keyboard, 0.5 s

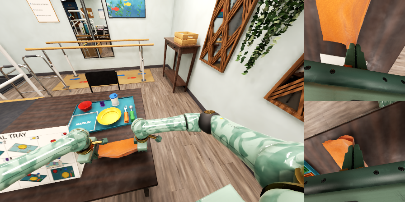R -49 594 285, -1 100 7, 5 7 -100, 2. L -309 594 231, -2 100 7, 10 7 -99, 2. Base. Head -18 40. Camera 677, 0 64 77, 100 0 0

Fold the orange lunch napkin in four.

R> d12 f50 s53 k4 l1 z31 L> d11 f51 s52 k3 z31
